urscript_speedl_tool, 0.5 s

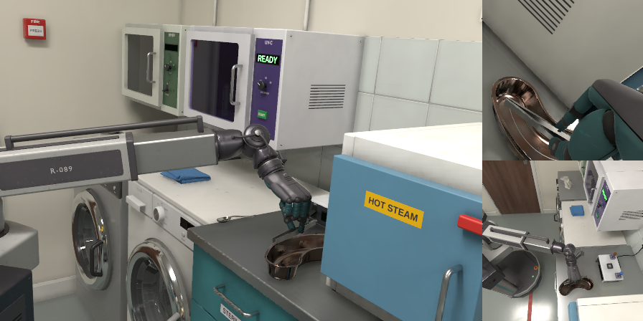R 159 426 1078, 10 99 -8, 72 -13 -68, 0, tips 15 37 122, 16 61 122, 7 33 70, -8 28 65, -17 31 57. Camera 1368, 2 24 97, 100 -7 0

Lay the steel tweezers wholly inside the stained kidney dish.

speedl(in_tool([-0.014, 0.016, 0.030, -0.03, -0.01, 0.08]), a=5)
rq_move(255)
set_thumb([0.000, 0.000, 0.000])
set_index([0.000, 0.000, 0.000])
set_middle([0.000, 0.000, 0.000])
set_ring([0.000, 0.000, 0.000])
set_little([0.000, 0.000, 0.000])
